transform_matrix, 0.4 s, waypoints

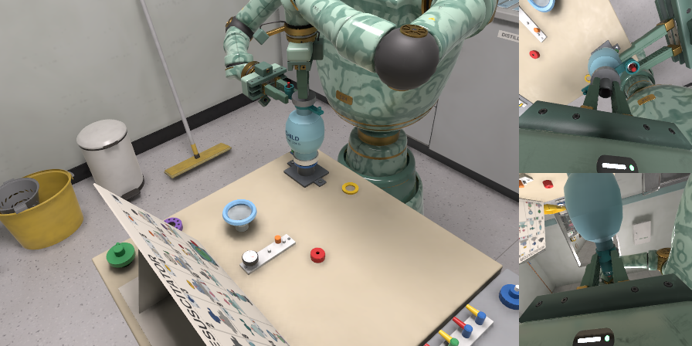R 332 -6 207, -1 100 -3, -100 0 1, 21. L 332 49 243, 0 0 -100, -74 -67 0, 21. Base. Camera 881 707 712, -41 -66 -63, -80 59 -10
right matrix: -0.008 -1.000 -0.005 0.332 -0.029 -0.005 1.000 -0.006 -1.000 0.008 -0.029 0.207; gripper: 0.021
left matrix: 0.673 -0.740 -0.004 0.332 -0.740 -0.673 -0.002 0.049 -0.001 0.005 -1.000 0.243; gripper: 0.021
base: 0.000 0.000 0.000

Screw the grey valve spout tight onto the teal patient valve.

right matrix: -0.010 -1.000 -0.003 0.332 -0.025 -0.003 1.000 -0.006 -1.000 0.010 -0.025 0.207; gripper: 0.000
left matrix: -0.031 -1.000 0.000 0.333 -1.000 0.031 -0.002 0.049 0.002 0.000 -1.000 0.244; gripper: 0.000
base: 0.000 0.000 0.001
